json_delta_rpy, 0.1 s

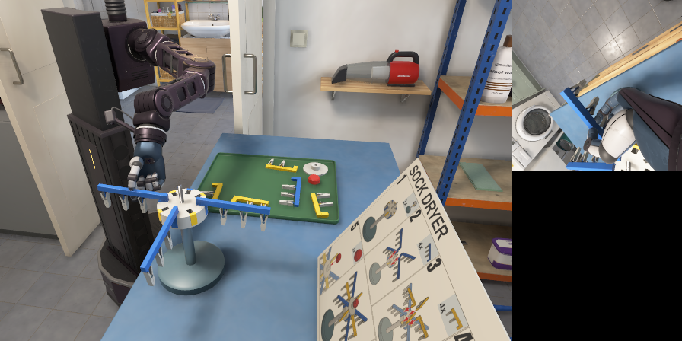R -356 -690 186, -72 -68 -13, 3 16 -99, 4, tips 15 26 91, 16 46 92, 6 37 54, -8 36 48, -18 35 44. Base. Camera -594 -1216 556, 64 57 -52, 66 -75 -1

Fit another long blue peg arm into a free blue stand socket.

{"arm": {"position": {"x": -0.2, "y": 0.1, "z": -0.6}, "grip": 0.01}}
